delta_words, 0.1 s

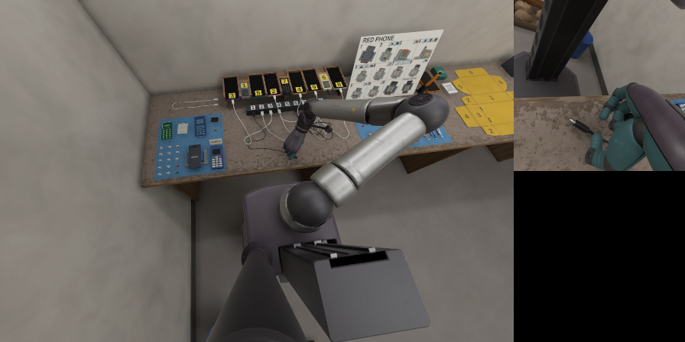R 180 769 390, 0 100 0, -52 0 -86, 11, tips 18 29 106, 18 65 108, 6 43 74, -10 40 66, -22 39 59. Base. Camera 794, 0 93 36, 100 0 0

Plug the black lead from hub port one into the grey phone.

R right 5 down 13 near 5 close 1t500500500i500500500m500500500r500500500l501500500
